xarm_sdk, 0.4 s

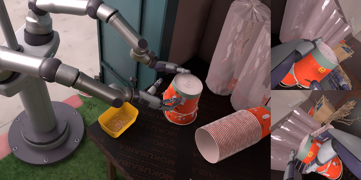R 820 0 266, 47 88 -10, 85 -48 -21, 106, tips 17 -12 136, 28 114 138, 6 118 137, -18 116 134. L 851 56 255, 65 -66 -36, -69 -72 7, 26, tips 75 -97 95, 31 -134 126, 6 -144 134, -20 -136 128. Camera 949 -874 1284, -20 61 -76, 93 37 5
right.set_servo_cartesian([820.1, 0.0, 265.6, -115.5, -76.8, -3.4])
right.set_gripper_position(850)
right.move_thumb(17.0, -12.2, 135.7)
right.move_index(28.3, 113.5, 137.7)
right.move_middle(5.5, 118.4, 137.5)
right.move_ring(-17.6, 115.8, 133.9)
left.set_servo_cartesian([851.0, 56.4, 255.5, 169.7, -68.3, -34.4])
left.set_gripper_position(211)
left.move_thumb(75.4, -96.6, 95.5)
left.move_index(30.6, -134.5, 126.4)
left.move_middle(5.5, -144.3, 133.6)
left.move_ring(-19.6, -135.7, 127.9)

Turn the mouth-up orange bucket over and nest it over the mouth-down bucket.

right.set_servo_cartesian([822.5, 54.4, 246.0, -109.1, -76.9, -9.1])
right.set_gripper_position(847)
right.move_thumb(16.9, -12.4, 136.0)
right.move_index(28.2, 113.7, 137.0)
right.move_middle(5.5, 113.8, 138.5)
right.move_ring(-17.4, 115.8, 134.2)
left.set_servo_cartesian([853.5, 106.6, 233.7, 171.5, -67.3, -36.6])
left.set_gripper_position(181)
left.move_thumb(75.6, -96.6, 95.5)
left.move_index(29.8, -127.3, 130.8)
left.move_ring(-19.4, -135.6, 128.0)
